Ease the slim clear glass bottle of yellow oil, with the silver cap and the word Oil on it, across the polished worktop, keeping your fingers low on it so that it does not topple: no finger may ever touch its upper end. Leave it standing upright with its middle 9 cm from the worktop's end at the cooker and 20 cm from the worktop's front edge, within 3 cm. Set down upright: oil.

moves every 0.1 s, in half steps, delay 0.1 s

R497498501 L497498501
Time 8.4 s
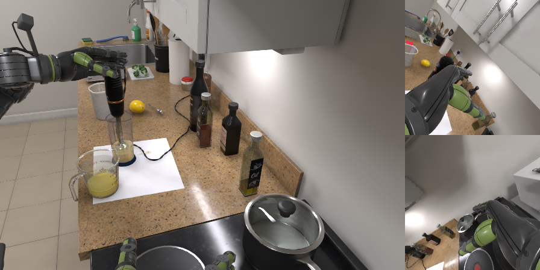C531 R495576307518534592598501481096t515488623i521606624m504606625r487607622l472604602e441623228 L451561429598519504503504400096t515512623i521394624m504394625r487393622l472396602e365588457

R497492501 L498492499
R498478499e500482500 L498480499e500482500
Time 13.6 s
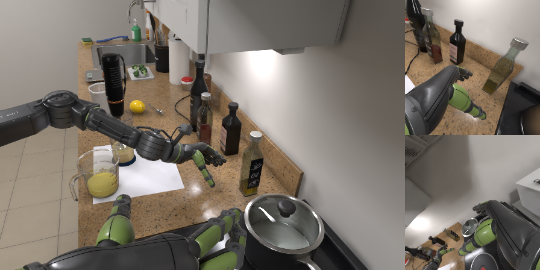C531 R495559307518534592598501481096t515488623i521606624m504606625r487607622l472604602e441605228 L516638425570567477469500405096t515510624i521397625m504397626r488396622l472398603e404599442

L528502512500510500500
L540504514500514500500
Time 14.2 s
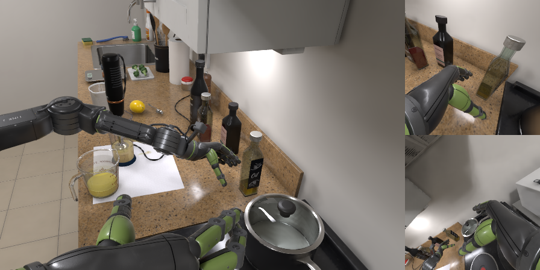C531 R495559307518534592598501481096t515488623i521606624m504606625r487607622l472604602e441605228 L527640427566568467456500410096t515510624i521397625m504397626r487396622l472398603e409602436

L541504493501516498500
L531502492501512498500
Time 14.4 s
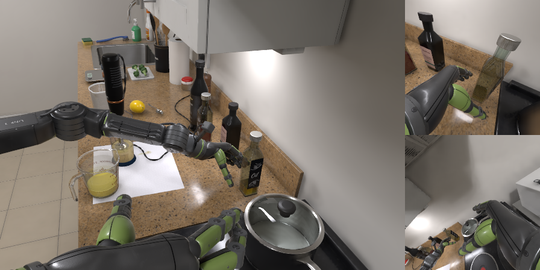C531 R495559307518534592598501481096t515488623i521606624m504606625r487607622l472604602e441605228 L532641427564568463450500413096t515510624i521397625m504397626r487396622l472398603e413603431

L520500492500508500500t500492501i500506501m500505500r500506500l500502501
L515498493t500487501i500513501m500511500r500512500l500507503
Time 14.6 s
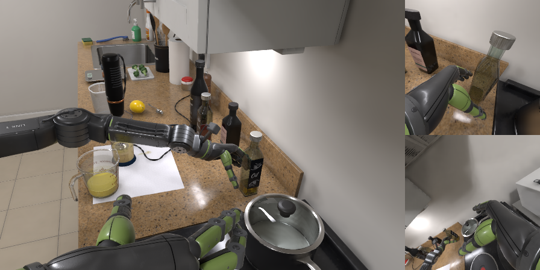C531 R495559307518534592598501481096t515488623i521606624m504606625r487607622l472604602e441605228 L537641426561568459445500417096t515510624i521397625m504397626r487396622l472398603e416605426

L511500493i500511500m500511500r500511500
L504500495501500498500t500498500i500499500m500499500r500504500l500505503
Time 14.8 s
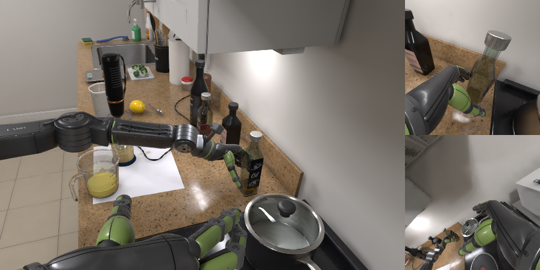C531 R495559307518534592598501481096t515488623i521606624m504606625r487607622l472604602e441605228 L539642425560568458443500418084t515502625i521404626m504402626r488403622l472401605e419606421

Lt500499500i500500499m500503500r500502500l501504502
Lt500497500i500501500m500502500
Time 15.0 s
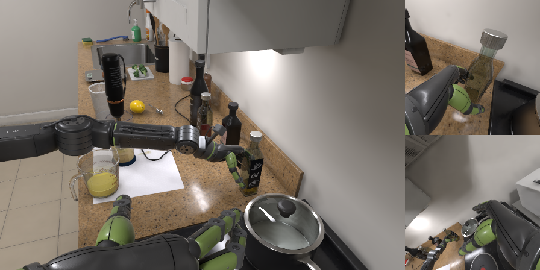C531 R495559307518534592598501481096t515488623i521606624m504606625r487607622l472604602e441605228 L540642424560568458443500418076t515498625i521407626m504406626r488408622l472404606e420606419

Lt500498500i500501500m500504500r500505500l500509502
Lt500497500i500504500m500505500r500505500l500509502
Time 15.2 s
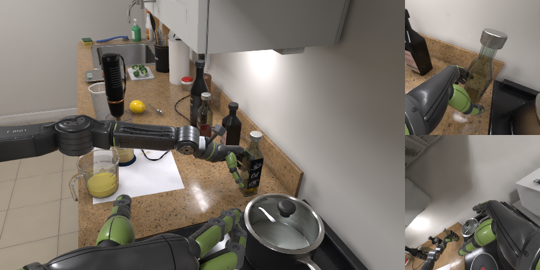C531 R495559307518534592598501481096t515488623i521606624m504606625r487607622l472604602e441605228 L540642424561568458443500418075t515497625i521408626m504408626r488409622l473407608e420606419

Li500503500r500505500l500508501
Lt500497500m500505500r500505500l500505500
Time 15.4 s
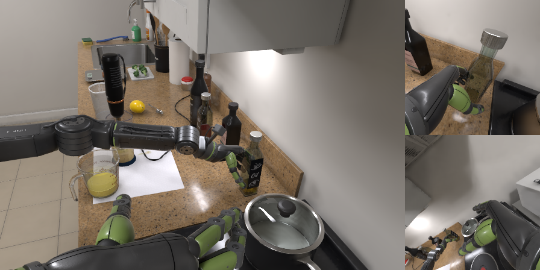C531 R495559307518534592598501481096t515488623i521606624m504606625r487607622l472604602e441605228 L540642424561568458443500418072t515496625i521409626m504410626r488412622l472414609e420606419

Lt500497500i500503500m500505500r500505500l500504500
Lm500505500r500505500l500504500
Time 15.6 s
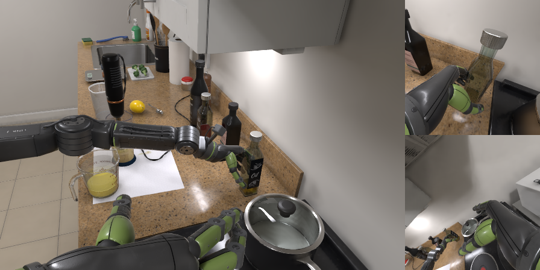C531 R495559307518534592598501481096t515488623i521606624m504606625r487607622l472604602e441605228 L540642424561568458443500418068t515495625i521411626m504413626r488415622l473418609e420606419

Lt500497500i500503500m500505500r500505500l500504500
Li500503500m500500499r500505500l500504500
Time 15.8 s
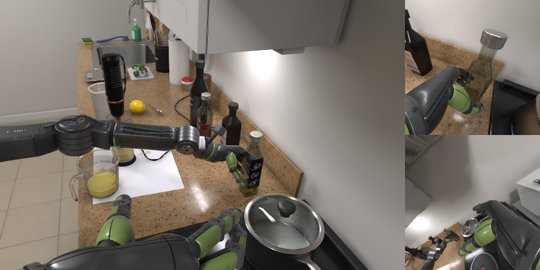C531 R495559307518534592598501481096t515488623i521606624m504606625r487607622l472604602e441605228 L540642424561568458443500418064t515493625i521413626m504415626r488418622l472420609e420606419

Lt500497500i500503500r500505500l500504500
Lt500497500i500503500m500498500r500505500l500504500
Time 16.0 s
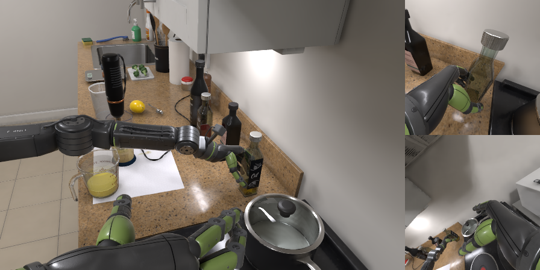C531 R495559307518534592598501481096t515488623i521606624m504606625r487607622l472604602e441605228 L540642424561568458443500418061t515491625i521415626m504417626r488422622l472423609e420606419

Lt500496500i500504500r500505500l500504500
Lt500496499r500501500l500505500
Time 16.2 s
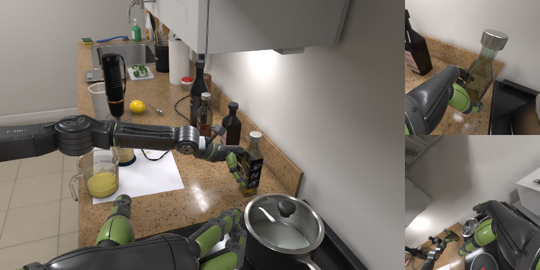C531 R495559307518534592598501481096t515488623i521606624m504606625r487607622l472604602e441605228 L540642424561568458443500418059t515490625i521416626m504416625r488424622l472425609e420606419

Lt500496500i500504500r500499500l500505500
Lt500501500i500505500l500505500
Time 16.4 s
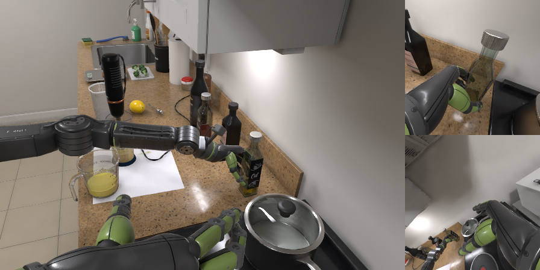C531 R495559307518534592598501481096t515488623i521606624m504606625r487607622l472604602e441605228 L540642424561568458443500418056t515488625i521419626m504415625r488425622l472428609e420606419

Li500505500l500505500
Li500502500l500505500
